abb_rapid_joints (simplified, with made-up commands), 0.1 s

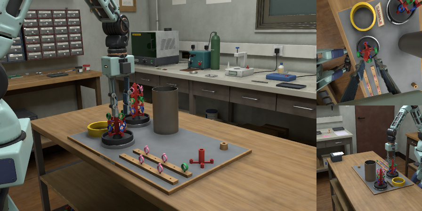R joints -11 22 29 114 -14 47 -67, 382 244 144, -1 0 -100, 91 41 -1, 35. Torso joints 403. Base. Camera 215 -782 429, 27 93 -26, 96 -29 -3
MoveAbsJ [-10.6,22.3,28.6,114.1,-14.2,47.5,-67.3], v10, fine, tool0;
g_MoveTo 34.8;
Set_torso [402.6];
Set_base [0.0,0.0,0.0];

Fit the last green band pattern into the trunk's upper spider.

MoveAbsJ [-8.5,20.5,28.7,113.9,-12.8,49.2,-69.3], v150, fine, tool0;
Set_base [-0.1,0.0,0.0];
